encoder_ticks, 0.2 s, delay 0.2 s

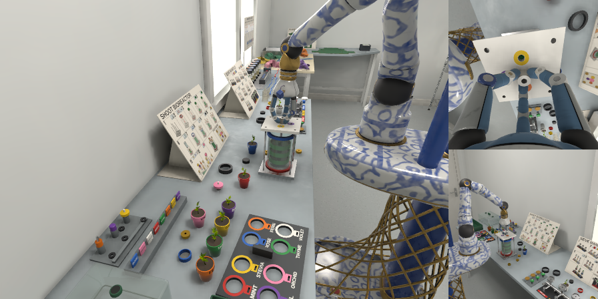R joints -77 25 -77 129 37 51 6, 391 77 220, 2 5 -100, 88 -48 -1, 14, tips 0 -14 146, 14 8 147, -13 8 145. Torso joints 592. Base. Camera 164 996 602, 40 -78 -48, -89 -45 -2
1168,2333,1172,3510,2465,2623,2112,14,0,-14,146,14,8,147,-13,8,145,592,0,0,2048

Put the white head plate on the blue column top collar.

1177,2331,1183,3512,2467,2615,2096,15,2,10,132,-20,-12,118,12,-5,128,592,0,0,2048
